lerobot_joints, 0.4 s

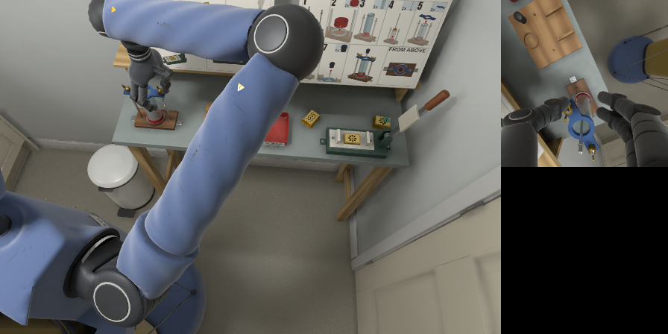R joints 131 17 -106 119 -67 32 22, 570 61 1015, 1 1 -100, -99 15 -1, 48, tips 0 -38 178, 15 32 178, -15 32 178. Torso joints 516. Base. Camera 109 -490 1856, 40 19 -90, 44 -90 1
{"j1.pos": 131.4, "j2.pos": 16.8, "j3.pos": -105.5, "j4.pos": 119.1, "j5.pos": -66.8, "j6.pos": 32.2, "j7.pos": 22.4, "grip.pos": 31, "thumb_x.pos": 0.0, "thumb_y.pos": -37.9, "thumb_z.pos": 177.5, "index_x.pos": 15.2, "index_y.pos": 32.0, "index_z.pos": 177.9, "middle_x.pos": -15.2, "middle_y.pos": 32.3, "middle_z.pos": 178.4, "t1.pos": 516.3, "forward.pos": 0.0, "left.pos": 0.0, "turn_left.pos": 0.0}

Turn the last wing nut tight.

{"j1.pos": 131.4, "j2.pos": 13.8, "j3.pos": -104.3, "j4.pos": 118.6, "j5.pos": -65.9, "j6.pos": 32.8, "j7.pos": 25.5, "grip.pos": 28, "thumb_x.pos": 0.0, "thumb_y.pos": -33.7, "thumb_z.pos": 176.6, "index_x.pos": 15.2, "index_y.pos": 32.3, "index_z.pos": 178.0, "middle_x.pos": -15.2, "middle_y.pos": 33.2, "middle_z.pos": 178.3, "t1.pos": 515.6, "forward.pos": 0.0, "left.pos": -0.2, "turn_left.pos": -0.1}
